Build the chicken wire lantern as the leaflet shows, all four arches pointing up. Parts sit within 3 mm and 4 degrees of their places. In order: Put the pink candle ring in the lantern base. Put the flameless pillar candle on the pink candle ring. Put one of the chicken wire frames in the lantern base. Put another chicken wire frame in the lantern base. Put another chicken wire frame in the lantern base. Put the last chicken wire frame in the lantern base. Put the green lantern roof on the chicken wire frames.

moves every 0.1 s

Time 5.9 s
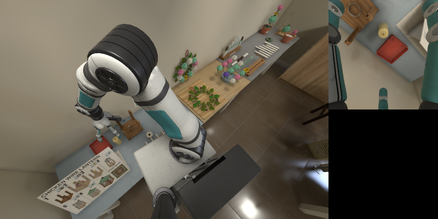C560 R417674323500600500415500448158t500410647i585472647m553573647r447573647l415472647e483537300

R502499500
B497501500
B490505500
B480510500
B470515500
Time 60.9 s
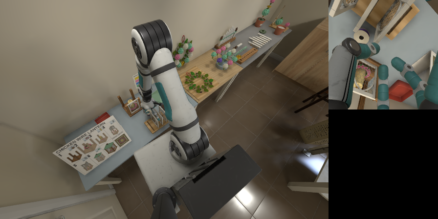C560 R472708372499600501409500458028t500478647i613463629m513518647r487518647l387464629e493551338

R521500486500481499500
R517505489500485499500
R511513493499491500500
R505514497
R502507499500499500500
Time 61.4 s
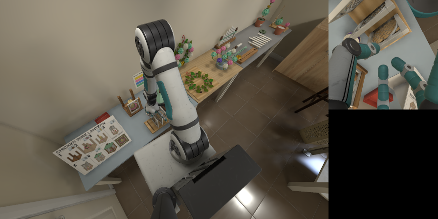C560 R479713367500600500421499439028t500478647i613463629m513518647r487518647l387464629e494553340

hold
hold
hold
R501504500
R501510500t500503500m499498500r501498500
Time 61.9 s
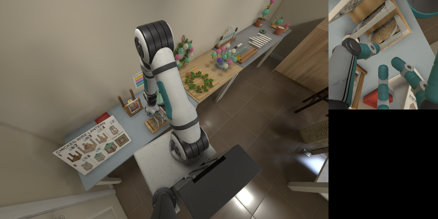C560 R479714367500600500421500438028t500478647i613463629m513518647r487518647l387464629e493553341

R501517499t500502500m499499500r500499500
R501521498t500507497i498501502m497495498r503495498l502500502
R501519499t500502500i500500501m499499500r501499500l501500500
R501513500t500504500m497497500r503497500
R501507500t500503501m498497501r502497501
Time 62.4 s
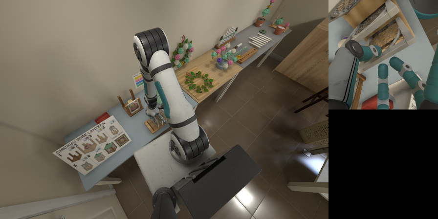C560 R479723367500600500421500438021t500482646i613463629m511515646r489515646l389464631e490561346

R501503499t500504500m497496500r503496500l498499498
R501501499t500505500m497496500r503496500
Rt500505500m497495500r503496500
Rt500505500m497496500r503496500
Rm497495500r503495500
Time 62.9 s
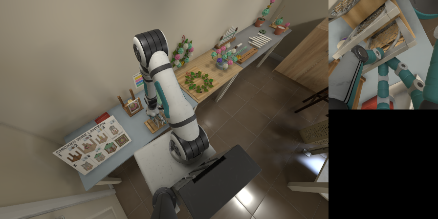C560 R479724367500600500421500438009t500489647i611464631m507510648r492510647l389464631e490562347

Rt500504498m497496498r503497498
Rt500512493i499500501m493491493r507491493l501500500
Rt500519487i496501503m489486488r510486488l504501503
R501498500t500521485i493502506m488484486r511484487l506502505
R501491500t500521485i493502506r511484488l505502504
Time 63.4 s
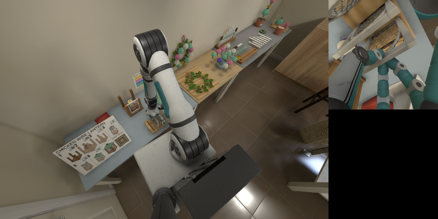C560 R479724367500600500421500438005t500490646i608465634m506509647r494509646l395466636e490562347

R501483499i494502505r511485488l503501503
R501479499t500520486i494502504m489484488l502501501
R501480499l501500500
R501487500l502501501
Ri495502503l505502503
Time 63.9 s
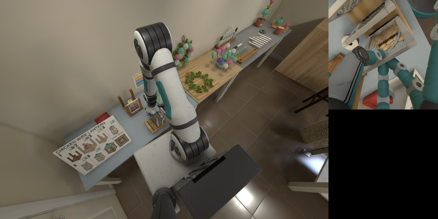C560 R479715367500600500421500438004t500491646i600467640m506509647r494509646l400467640e493555342

Ri494502504m489483487l506502504
hold
R501497499i495501502r511484488l504501502
R501489499
R500479500
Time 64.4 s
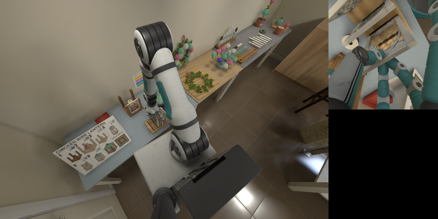C560 R479714366500600500421500438004t500491646i592470644m506509647r494509646l407470644e493553341

R497465502i497501501l502501501
R493454504
R485450507
R477451511
R469458517
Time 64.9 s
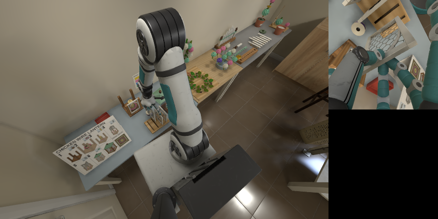C560 R472691370500600500421500439004t500491646i590470644m506509647r494509646l409470645e499540326

R462466520499499500500
R457475523
R454481524
R453487524
R452490525500499501500
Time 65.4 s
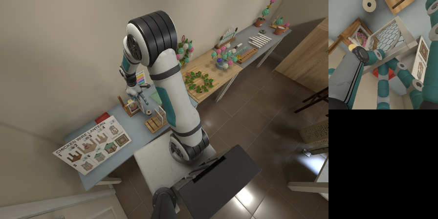C560 R449678382500600499422500438004t500491646i590471645m506509647r494509646l409471645e493543326

R452491525
R452491525
R452491525
R452492525500499501500
R454495524
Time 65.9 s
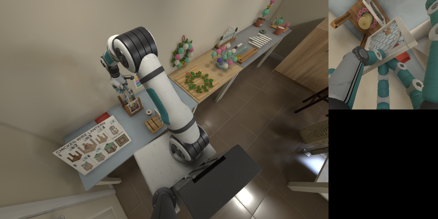C560 R422674396500600499423499437004t500491646i590471645m506509647r494509646l409471645e480555333

R458499522
R474508514
R490515506
R499511501
Rm490482487r510484488l501500500
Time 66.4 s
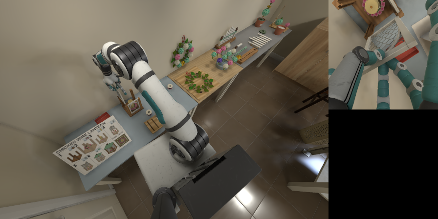C560 R409678402500600499423499436004t500491646i589471645m506509647r494509646l409471645e473567338

R502499499
hold
hold
hold
R502503500
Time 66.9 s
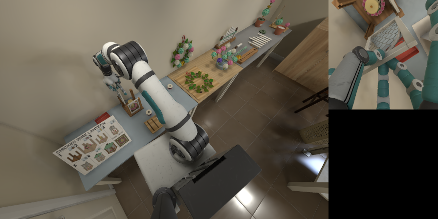C560 R409678402499600499423499436004t500491646i589471645m506508647r494509646l410471645e473567338

R502507500
R502510500
R502511500
R502518500
R502527500
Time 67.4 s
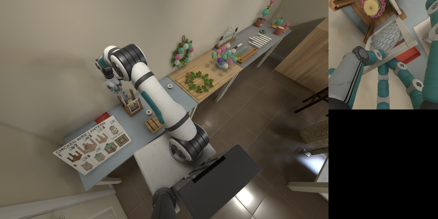C560 R410687403500600499423499436004t500491646i589471645m506508647r494509646l410471645e471570340

R501537500
R501545499
R501549499
R502548499
R502542500
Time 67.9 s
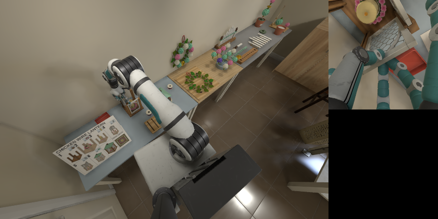C560 R410712402500600499423499436004t500491646i589471645m506508647r494509646l410471645e467585344

R502534500
R501525500
R501516500
R501507500
hold
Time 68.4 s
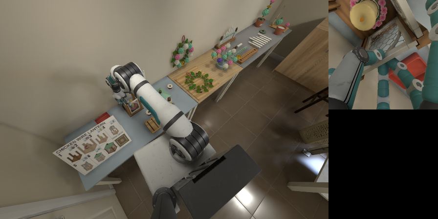C560 R409722403499600499423499436004t500491646i589471645m506508647r494509646l410471645e465594347

hold
Rt500515491m492486491r507487492l501500500
R502499500t500505497m497495497r502496497l501500500
Rt500499500m500501500r500501500l499500500
R501499500l499500500
Rt500499500m501500500r500501500
Rm501500499r499500499
R502498499t500498499m502502499r498502499
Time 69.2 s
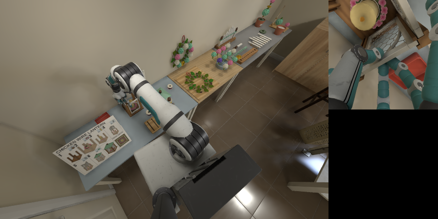C560 R409722403499600499423499436009t500488647i589471645m508510647r493511646l410471645e465594346

Rt500495499i508498496m503504499r498503500l493498496
Rt500494499i513496493m503505499r498503500l487496492
Rt500496500i513496492m502503500l485495491
Rt500499501i513496491m501501501l485495490
Ri511497492l489496492
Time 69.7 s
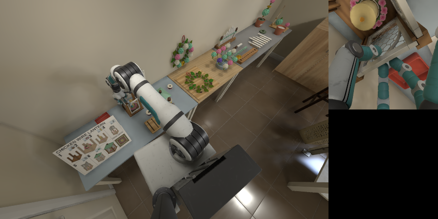C560 R410721403499600499423499436019t500483646i604466636m511515647r490514646l393465634e465593346

Rl493498494
Ri506498495m499499500
hold
hold
Rl499500499
hold
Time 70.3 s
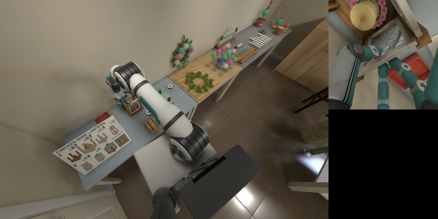C560 R410721403499600499423499436018t500483647i612464630m510514647r490514646l388464630e465593346

hold
R502499499
Rl498499498
hold
hold
R501490499t500498500m501502500r498502500
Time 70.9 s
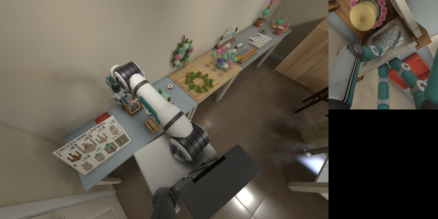C560 R410721402499600499423499436018t500483647i612464629m510514647r490514646l387463629e465593346

R503481499r499501500
R511473496t500495500m503504500r497504501
R522471492
R535478488r498503500
R546490484
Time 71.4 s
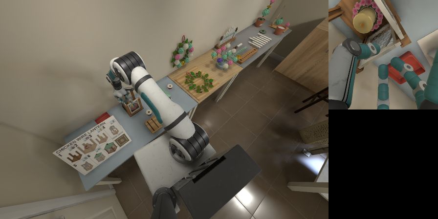C560 R418710399499600499423499436027t500478647i612464629m512517647r488517647l387463629e470578344

R551498482
R551498482500501499500
R550498482
R550498483
R550498482500500500500
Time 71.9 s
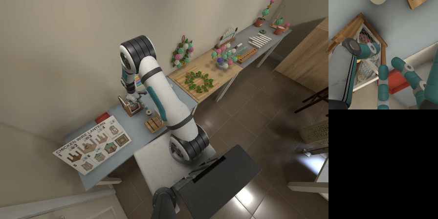C560 R444709390500600500422499437028t500478647i612464629m513518647r487518646l387463629e481563342

R551498482
R551498482500501499500
R550498482
R550498482
R550499483500501500500
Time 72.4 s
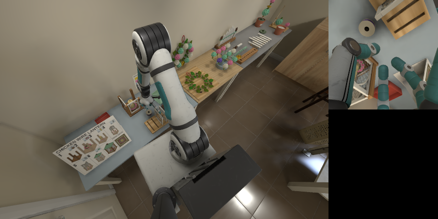C560 R471708380500600500422500438028t500478647i612464629m513518647r487518646l387463629e493554341

R548500484
R543503485
R528509489
R514514494
R505510498
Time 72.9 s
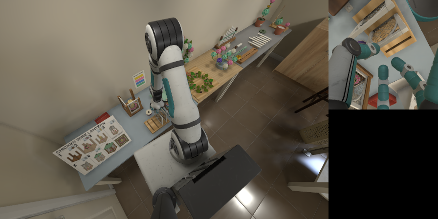C560 R488712374499600500421499438028t500478647i612464629m513518647r487518646l387463629e500553344

hold
hold
hold
R500505499
R500511500t500502500m499498500r501499500
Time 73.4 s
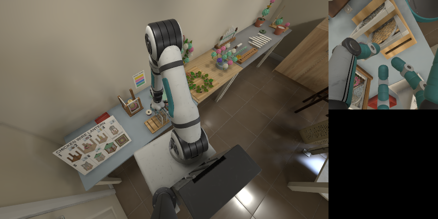C560 R489714374500600500421500438028t500478647i612464629m513518647r487518646l387463629e500554345

R500517500t500505500m497496500r502496500
R500520499t500503500m499498500r501498500
R500518499t500506497i499500501m497495497r503496498l501500501
R500513499t500501500i500500499m499498500r501499500
R501508499t500504500m497496500r502497500
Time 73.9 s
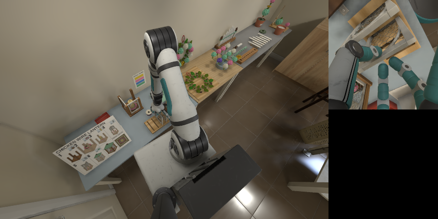C560 R488723374500600500421500438018t500484645i612464630m510513645r489514645l387463629e498562350

R501504499i501500499m498498501
Rt500504500m497496500r502497500
Rt500504500m497496500r503497500
Rt500504500m497496500r503497500
Rt500504500m497496500r503497500
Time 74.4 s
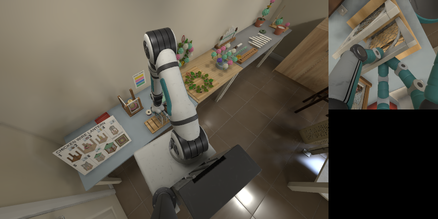C560 R488724374500600500421500438009t500488647i613463629m507510647r492511646l388463630e498563351

Rt500499500m500500499r503496500
Rr503496500
Rr503495500
R501498500t500505498m497496498r502497498
R501491500t500513493i496501504m492490494r506492493l502501502
